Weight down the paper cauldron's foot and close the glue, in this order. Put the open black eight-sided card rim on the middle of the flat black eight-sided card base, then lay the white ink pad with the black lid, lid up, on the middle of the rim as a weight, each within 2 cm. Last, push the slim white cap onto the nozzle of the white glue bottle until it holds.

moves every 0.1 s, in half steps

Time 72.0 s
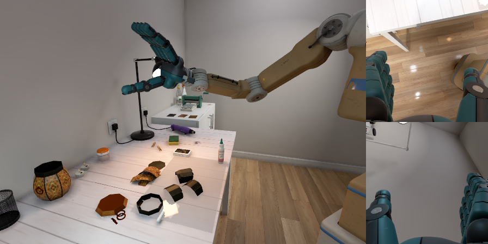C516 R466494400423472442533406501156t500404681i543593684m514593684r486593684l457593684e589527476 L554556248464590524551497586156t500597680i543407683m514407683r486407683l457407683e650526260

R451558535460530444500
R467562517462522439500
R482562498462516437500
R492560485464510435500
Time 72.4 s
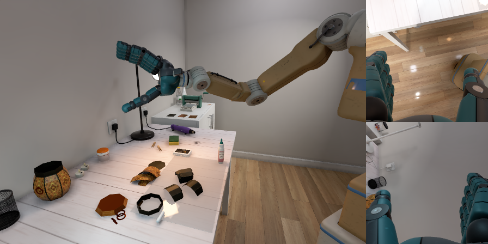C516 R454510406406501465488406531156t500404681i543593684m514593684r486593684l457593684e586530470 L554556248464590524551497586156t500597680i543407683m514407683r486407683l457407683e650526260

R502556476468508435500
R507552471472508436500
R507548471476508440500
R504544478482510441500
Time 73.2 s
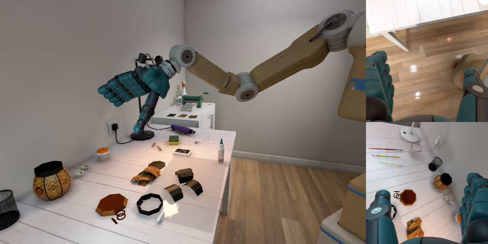C516 R453532398428563470436458564156t500404681i543593684m514593684r486593684l457593684e568520453 L554556248464590524551497586156t500597680i543407683m514407683r486407683l457407683e650526260

R504510502498530456500
R510504495498534460500
R517498486499538464500
R522490480499540470500
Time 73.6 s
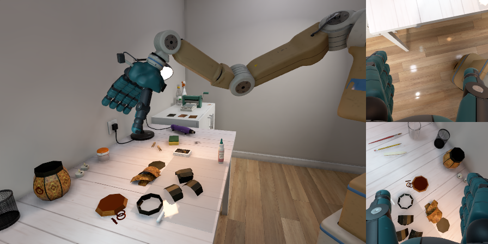C516 R454535398450585484446483582156t500404681i543593684m514593684r486593684l457593684e559511439 L554556247464590524551497586156t500597680i543407683m514407683r486407683l457407683e650526260

R526486477500540476500
R526486479500538482500
R522484482503534488500
R520482482503530490500
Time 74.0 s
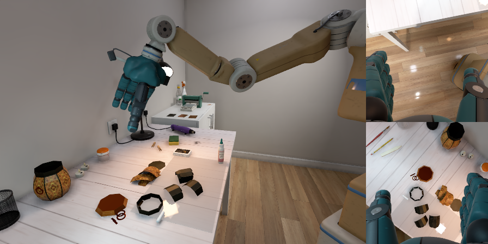C516 R459533393460592497469490595156t500404681i543593684m514593684r486593684l457593684e555506427 L554556247464590524551497586156t500597680i543407683m514407683r486407683l457407683e650526260

R518484482501528492500
R517484486501524494500
R515486489502520496500
R513486493502516498500
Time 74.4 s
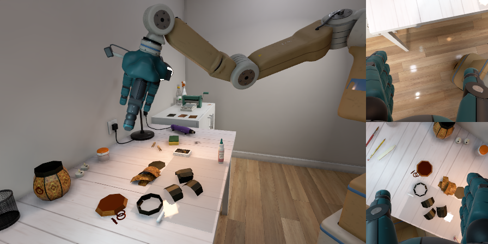C516 R462530390465594505487490599156t500404681i543593684m514593684r486593684l457593684e554503420 L554556247464590524551497586156t500597680i543407683m514407683r486407683l457407683e650526260

R513490493502512498500
R510492495500508498500
R506492499500504500500
R504494502
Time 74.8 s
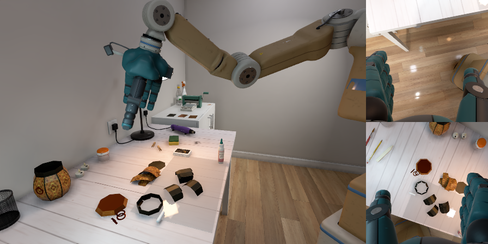C516 R464529389467594508494490599156t500404681i543593684m514593684r486593684l457593684e554502418 L554556247464590525551497586156t500597680i543407683m514407683r486407683l457407683e650526260

hold
hold
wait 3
R506494503
R506492503
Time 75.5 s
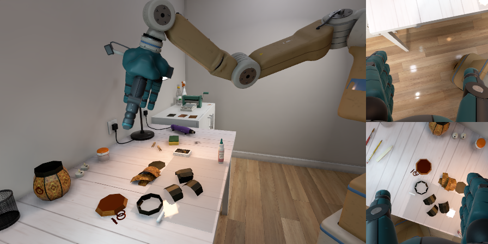C516 R464529389467594508494489599156t500404681i543593684m514593684r486593684l457593684e554502418 L554556247464590525551497586156t500597680i543407683m514407683r486407683l457407683e650526260

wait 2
R504496502
hold
R504498502 L504498502
R504506502e497498488 L504506502e488502503
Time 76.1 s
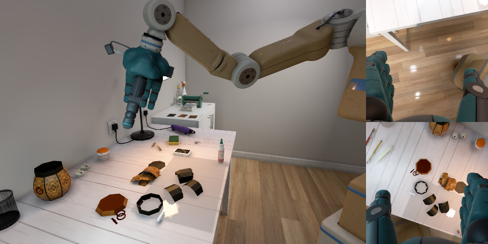C516 R464529389467594508494489599156t500404681i543593684m514593684r486593684l457593684e554502418 L554556247464590525551497586156t500597680i543407683m514407683r486407683l457407683e650527260

R504516502e497508488 L502514500e488512501
R504524502e497518488 L502524500e488522501
R504532502e497526488 L502532500e488530501
R504538502e497532488 L504540502e488536503
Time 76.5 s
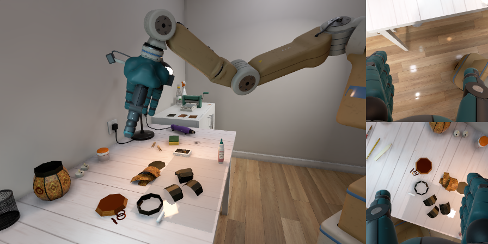C516 R464536389467594508494489599156t500404681i543593684m514593684r486593684l457593684e554508418 L554563247464590525551497586156t500597680i543407683m514407683r486407683l457407683e650532260

R504548502e499536488 L504546502e490540505
R504544500e497534488 L502544502e490538503
R504538502e497532488 L502538502e488536501
R502536502e495530488 L502536500e488536501
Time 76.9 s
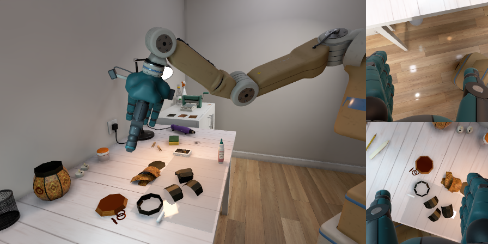C516 R464545389467594508494489599156t500404681i543593684m514593684r486593684l457593684e554518418 L554573247464590525551497586156t500597680i543407683m514407683r486407683l457407683e650542260

R502538502e495532488 L502536500e488536501
R504538502e495532488 L502538500e488536501
R504534502e495532488 L502536502e488536501
R504534502e495532488 L504534502e488536499
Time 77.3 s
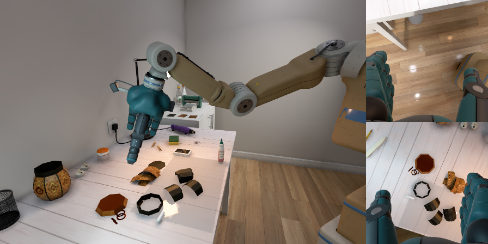C516 R464554389467594508494489599156t500404681i543593684m514593684r486593684l457593684e554527418 L554582247464590525551497586156t500597680i543407683m514407683r486407683l457407683e650551260

R504536502e495532488 L502536502e488536499
R504536502e495532488 L502536500e488536501
R502536502e495532488 L502536502e488536499
R502538500e495534488 L502538502e488538501
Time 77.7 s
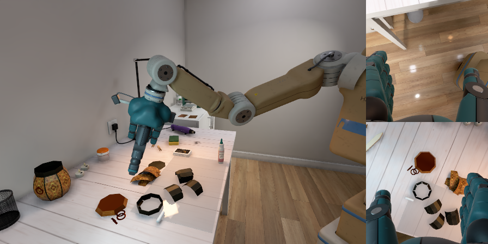C516 R464564389467594508494489599156t500404681i543593684m514593684r486593684l457593684e553536419 L554591247464590525551497586156t500597680i543407683m514407683r486407683l457407683e650560259

R504538500e495534488 L502538502e488538499
R504538502e495536488 L502538500e488536499
R504536502500500500500e495534490 L504534500e488536499
R502532502e493532489 L504532502e488536499
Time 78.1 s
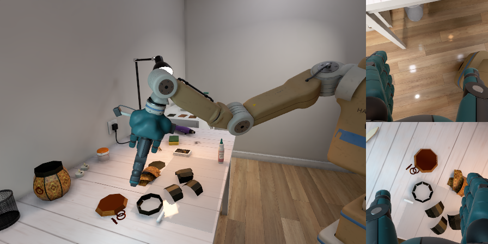C516 R464572389467594508494489599156t500404681i543593684m514593684r486593684l457593684e553546419 L554599247464590525551497586156t500597680i543407683m514407683r486407683l457407683e650569259

R502536500e493534489 L502536502e488538499
R504538500e495538490 L502540502e488538499
R504538502e495536490 L502538500e488538499
R502534502e493534491 L502534500e490536499
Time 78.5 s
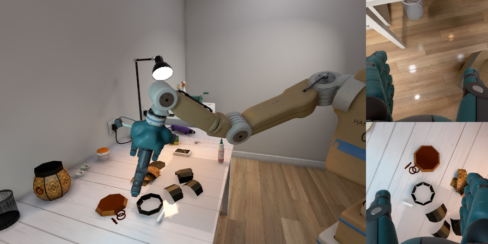C516 R464582389467594508494489599156t500404681i543593684m514593684r486593684l457593684e552555419 L554609247464590525551497586156t500597680i543407683m514407683r486407683l457407683e650578258

R502534502e493534491 L502534500e490536499
R504532502e493534491 L504532500e490536497
R504530502e493536491 L502532502e490536497
R502530502e491534491 L502532502e488538497
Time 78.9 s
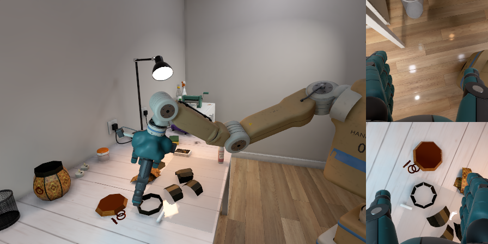C516 R465589389467594508494489599156t500404681i543593684m514593684r486593684l457593684e551565420 L554616247464590524551497586156t500597680i543407683m514407683r486407683l457407683e650587257

R502526502e491532491 L502528502e487536495
R502516500e491524491 L502516500e487526495
R502506500e493510491 L502506500e488512497
R504498502 L502498500
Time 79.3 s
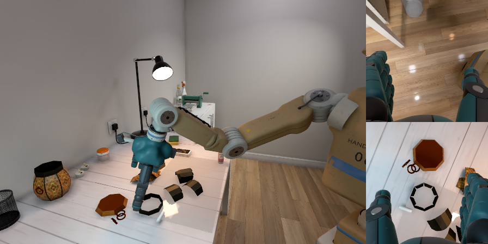C516 R464593389467594508494489599156t500404681i543593684m514593684r486593684l457593684e550571420 L554621247464590525551497586156t500597680i543407683m514407683r486407683l457407683e650593256

hold
hold
hold
R502500500
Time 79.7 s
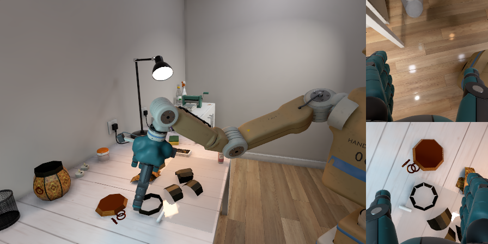C516 R464593389467594508494489599156t500404681i543593684m514593684r486593684l457593684e550571420 L554621247464590525551497586156t500597680i543407683m514407683r486407683l457407683e650593256

R502500500t500504500i500496500m500496500r500496500l500496500
R502502500t500510500i500490500m500490500r500490500l500490500
R504506502t500511500i500488500m500488500r500488500l500488500
R504508502t500510500i500489500m500489500r500489500l500489500
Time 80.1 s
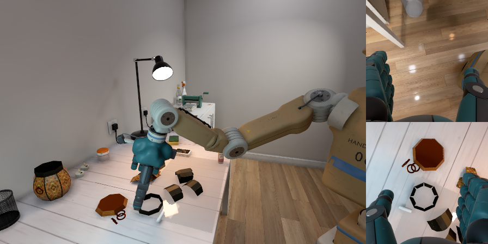C516 R465595389467594508494489599143t500413681i543582684m514582684r486582684l457582684e550571420 L554621247464590525551497586156t500597680i543407683m514407683r486407683l457407683e650593256

R502510502t500510499i500489500m500489500r500489500l500489500
R502508500t500510499i500489500m500489500r500489500l500489500
R504508500t500509499i500490499m500490499r500490499l500490499
R504508500t500510499i500489499m500489499r500489499l500489499
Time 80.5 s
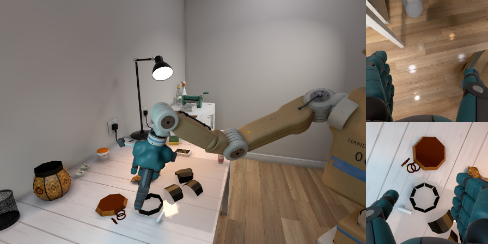C516 R465597389467594508494489599120t500424681i543570684m514570684r486570684l457570684e551573420 L554621247464590525551497586156t500597680i543407683m514407683r486407683l457407683e650593256

R502508502t500511500i500491500m500491500r500491500l500491500
R502508502t500510500i500495500m500495500r500495500l500495500
R502508502t500502500
R502508502t500500499i500499500m500499500r500499500l500499500
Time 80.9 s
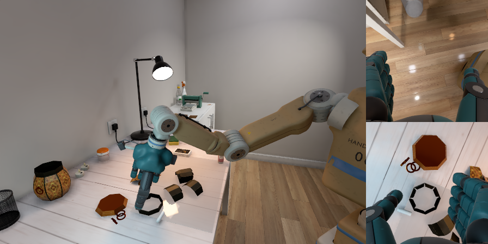C516 R464600389467594508494489599106t500432681i543563683m514563683r486563683l457563683e551574420 L554621247464590525551497586156t500597680i543407683m514407683r486407683l457407683e650593256

R504508502t500500499
R504510502t500504500i500498500m500498500r500498500l500498500
R502508500500498502500t500504500i500499500m500499500r500499500l500499500
R502508500i500498500m500498500r500498500l500498500
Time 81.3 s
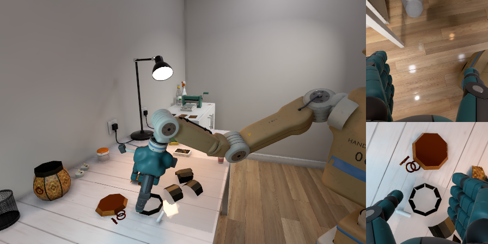C516 R464602389466594508493489599103t500434680i543562683m514562683r486562683l457562683e552576421 L554621247464590525551497586156t500597680i543407683m514407683r486407683l457407683e650593256

R502510502i500499500m500499500r500499500l500499500
R502514502t500501500
R504520502
R504524500
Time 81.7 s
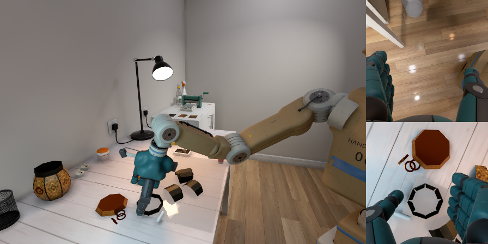C516 R465607389466594508493489599101t500435680i543562683m514562683r486562683l457562683e553578421 L554621247464590525551497586156t500597680i543407683m514407683r486407683l457407683e650593256

R502522500
R502514500
R504510502
R504508502
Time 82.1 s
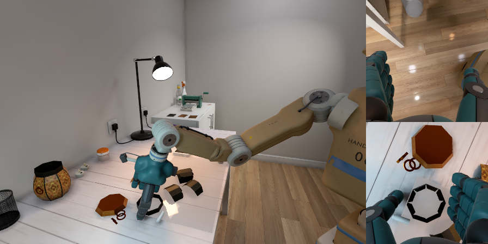C516 R465611389466594508493489599101t500435680i543562683m514562683r486562683l457562683e554580421 L554621247464590525551497586156t500597680i543407683m514407683r486407683l457407683e650593256

R502506502
hold
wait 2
R502498502
R502500502
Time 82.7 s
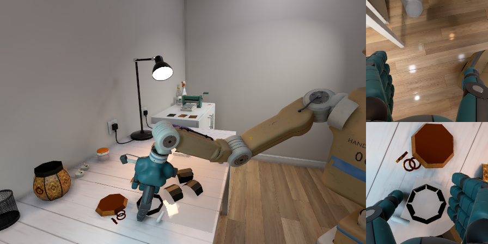C516 R464612389466594508493489599101t500435680i543562683m514562683r486562683l457562683e555580421 L554621247464590525551497586156t500597680i543407683m514407683r486407683l457407683e650593256

R502502502
hold
R504498500
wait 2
R502498502
hold
R502500502500500500500
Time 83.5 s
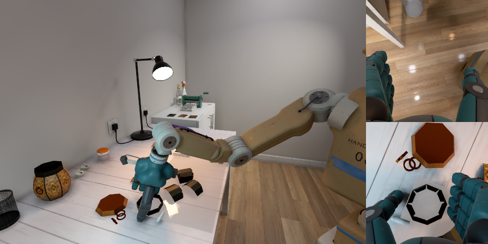C516 R465612389466594508493489599101t500435680i543562683m514562683r486562683l457562683e555581421 L554621247464590525551497586156t500597680i543407683m514407683r486407683l457407683e650593256

R502502502t500500501
R502504502
hold
R502506502
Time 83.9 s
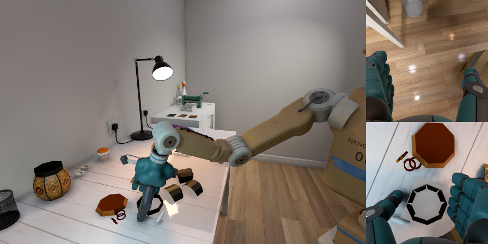C516 R465612389466594507493490599101t500435681i543562683m514562683r486562683l457562683e555581421 L555621247464590525551497586156t500597680i543407683m514407683r486407683l457407683e650593256

hold
Rl500501500
hold
Rt500499500
R502502502
R502500502t500502500i500497500m500497500r500497500l500497500
R502498502t500507500i500491500m500491500r500491500l500491500
Rt500511500i500488500m500488500r500488500l500488500
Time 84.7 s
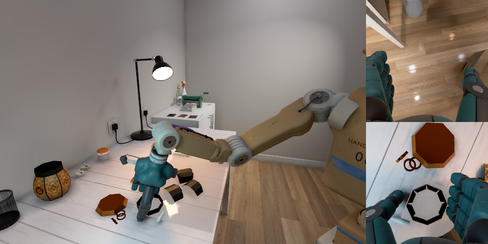C516 R464612389466594507493490599094t500438681i543557683m514557683r486557683l457557683e555581421 L554621247464590525551497586156t500597680i543407683m514407683r486407683l457407683e650593256

Rt500511500i500488500m500488500r500488500l500488500
Rt500511500i500495500m500495500r500495500l500495500
Rt500504500i500495500m500495500r500495500l500495500
Rt500500499i500499500m500499500r500499500l500499500
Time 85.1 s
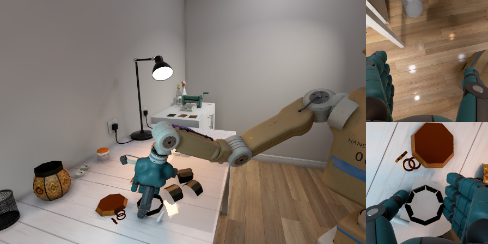C516 R464612389467594508493489599079t500445680i543550683m514550683r486550683l457550683e555580421 L554621247464590525551497586156t500597680i543407683m514407683r486407683l457407683e650593256

Rt500503500i500498500m500498500r500497500l500497500
Rt500507499i500497500m500497500r500496500l500496500
Rt500509500i500496500m500496500
Ri500495500m500495500r500494500l500494500
Rt500509500i500494500m500494500
Rt500508499r500494499l500494499
Rt500509499
hold
R504494500
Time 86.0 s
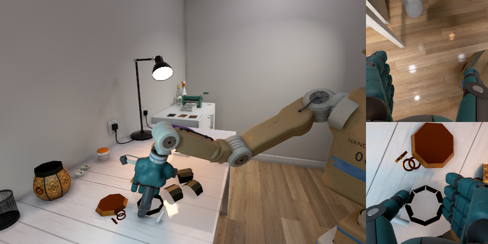C516 R464612389467594508493489599075t500448680i543548684m514548684r486549684l457548684e555580421 L554621247464590525551497586156t500597680i543407683m514407683r486407683l457407683e650593256

R504488500
R502482502 L502496502
R501474506
R502466518
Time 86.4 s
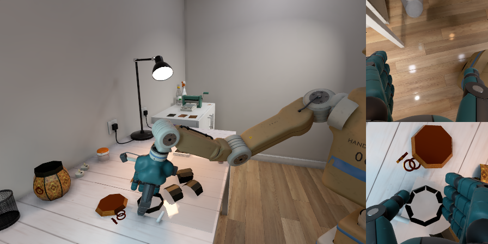C516 R465610389466594508493489599074t500448680i543548683m514548683r486548683l457548683e554579421 L554621247464590525551497586156t500597680i543407683m514407683r486407683l457407683e650593256

R501460536
R500454560500506498500
R500452578500514498500
R498454587500522498500
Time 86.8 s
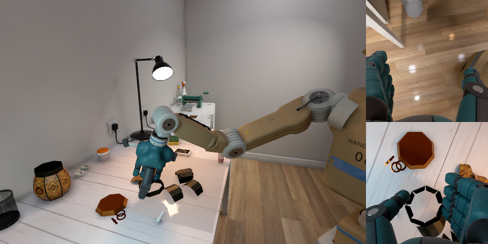C516 R464601399467594509496489599073t500448680i543548683m514548683r486548683l457548683e552575430 L554621247464590525551497586156t500597680i543407683m514407683r486407683l457407683e650593256

R499458591500530498500
R499462593500534498500
R499466593502536498500
R499470595504538500500
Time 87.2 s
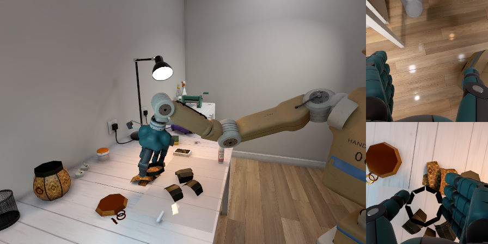C516 R464593421472594517522489597073t500448680i543548683m514548683r486548683l457548683e550568440 L554621247464590525551497586156t500597680i543407683m514407683r486407683l457407683e650593256

R499472595504540500500
R499478597504542502500
R499486597504542504500
R501496592506544503500
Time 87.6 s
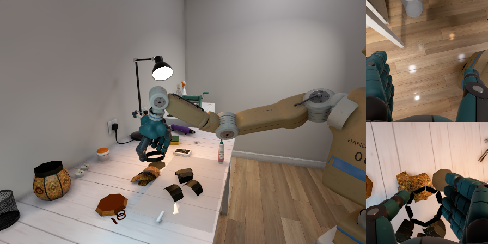C516 R463589443478594527551487585073t500448680i543548683m514548683r486548683l457548683e550561447 L554621247464590525551497586156t500597680i543407683m514407683r486407683l457407683e650593256

R500506588507544505500
R500522580509542507500
R501538572509542507500
R501550552509536505500
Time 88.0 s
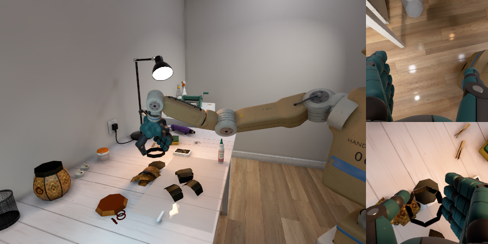C516 R462594461486592537577486563073t500448680i543548683m514548683r486548683l457548683e550559449 L554621247464590525551497586156t500597680i543407683m514407683r486407683l457407683e650593256

R503556532507526505500
R505546512505516506500
R504528504504508504500
R504510500
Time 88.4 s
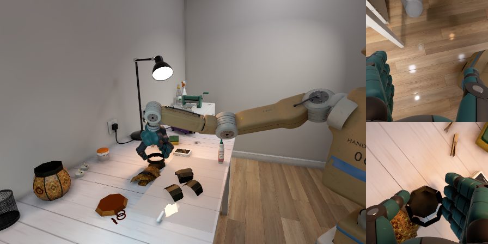C516 R462604466489590542585486551073t500448680i543548683m514548683r486548683l457548683e550563448 L554621247464590525551497586156t500597680i543407683m514407683r486407683l457407683e650593256

hold
hold
hold
R504504500
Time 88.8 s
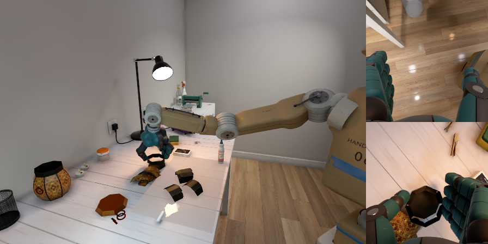C516 R462605466489590543585486551073t500448680i543548683m514548683r486548683l457548683e551563448 L554621247464590525551497586156t500597680i543407683m514407683r486407683l457407683e650593256

R504510500
R504514500
R504514498
R506512497
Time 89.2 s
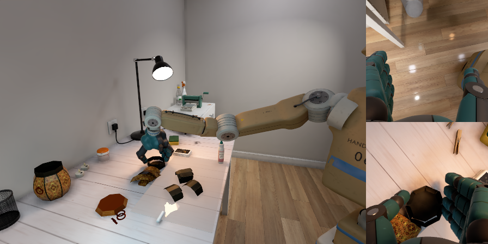C516 R462609465489590543585486551073t500448680i543548683m514548683r486548683l457548683e551564447 L554621247464590525551497586156t500597680i543407683m514407683r486407683l457407683e650593256

R506508499
R504504500
R504504500t500506500i500497500m500497500r500497500l500497500
Rt500502500i500499500m500499500r500499500l500499500
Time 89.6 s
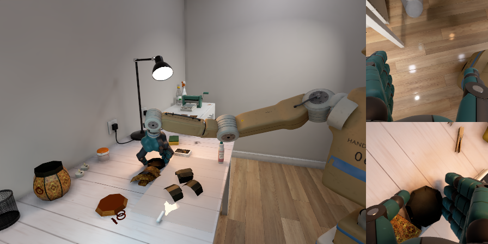C516 R462611465489590543585486551073t500448680i543548683m514548683r486548683l457548683e551566447 L554621247464590525551497586156t500597680i543407683m514407683r486407683l457407683e650593256

Rt500499500i500501500m500501500r500501500l500501500
Rt500499500i500501500m500501500r500501500l500501500
Rt500498500i500502500m500502500r500502500l500502500
Rt500498500i500503500m500503500r500503500l500503500
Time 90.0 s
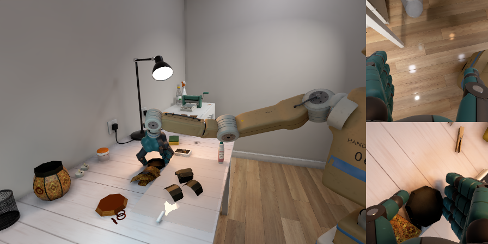C516 R462611465489590543585486551077t500446680i543549684m514549684r486549684l457549684e551566447 L554621247464590525551497586156t500597680i543407683m514407683r486407683l457407683e650593256

Rt500497500i500503500m500503500r500504500l500504500
Rt500497500r500503500
Rt500498500i500502500m500502500
Rt500499500
Rt500498500i500503500m500503500r500503500l500503500
Rt500497500i500504500m500504500r500504500l500504500
R506492499i500503500m500503500r500503500l500503500
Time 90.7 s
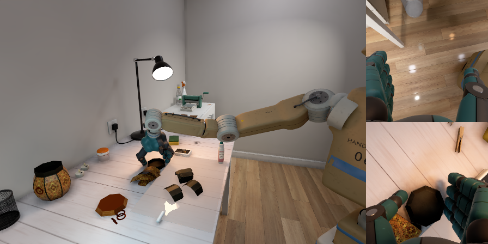C516 R462611465489590543585486551085t500443680i543554684m514554684r486554684l457554684e551566447 L554621247464590525551497586156t500597680i543407683m514407683r486407683l457407683e650593256

R506490499
R504488500
hold
hold
